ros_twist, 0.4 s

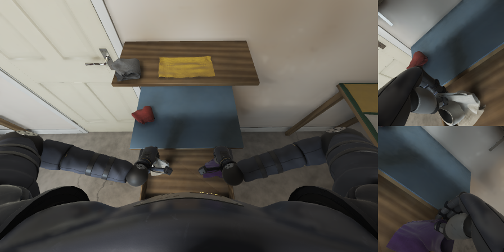R 312 -136 889, 1 -1 -100, 100 0 1, 0, tips 15 42 124, 21 59 125, 4 54 126, -12 50 122, -28 51 109. L 311 162 890, 2 0 -100, -100 0 -2, 0, tips 15 -41 125, 23 -52 126, 4 -51 126, -13 -47 122, -27 -48 109. Base. Head 0 62. Camera 115 0 1602, 47 0 -88, 0 -100 0

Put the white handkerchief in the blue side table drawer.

right_twist: {linear: {x: 0.056, y: 0.000, z: -0.051}, angular: {x: 0.00, y: 0.04, z: 0.00}}
right_gripper: {position: 0.000}
right_thumb: {thumb_x: 0.000, thumb_y: 0.000, thumb_z: 0.000}
right_index: {index_x: 0.000, index_y: 0.000, index_z: 0.000}
right_middle: {middle_x: 0.000, middle_y: 0.000, middle_z: 0.000}
right_ring: {ring_x: 0.000, ring_y: 0.000, ring_z: 0.000}
right_little: {little_x: 0.000, little_y: 0.000, little_z: 0.000}
left_twist: {linear: {x: 0.056, y: 0.001, z: -0.050}, angular: {x: 0.00, y: 0.04, z: 0.00}}
left_gripper: {position: 0.000}
left_thumb: {thumb_x: 0.000, thumb_y: 0.000, thumb_z: 0.000}
left_index: {index_x: 0.000, index_y: 0.000, index_z: 0.000}
left_middle: {middle_x: 0.000, middle_y: 0.000, middle_z: 0.000}
left_ring: {ring_x: 0.000, ring_y: 0.000, ring_z: 0.000}
left_little: {little_x: 0.000, little_y: 0.000, little_z: 0.000}
cmd_vel: {linear: {x: 0.000, y: 0.000}, angular: {z: 0.000}}
head: {pan: 0.00, tilt: 0.00}
